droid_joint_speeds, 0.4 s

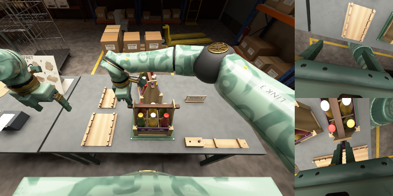R joints 92 -10 -104 68 -118 100 -43, 429 85 262, 0 -11 -99, -100 1 0, 10. L joints 101 80 -105 120 120 -101 71, 358 382 310, 0 0 -100, 0 -100 0, 110. Torso joints 462. Base. Head 0 52. Camera 106 1 693, 62 0 -78, 0 -100 0

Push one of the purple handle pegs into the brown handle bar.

[-0.02, 0.00, -0.01, -0.01, -0.01, -0.02, 0.00, 1.00, 0.00, 0.00, 0.00, 0.00, 0.00, 0.00, 0.00, 0.00, 0.000, 0.000, 0.000, 0.000, 0.00, 0.00]
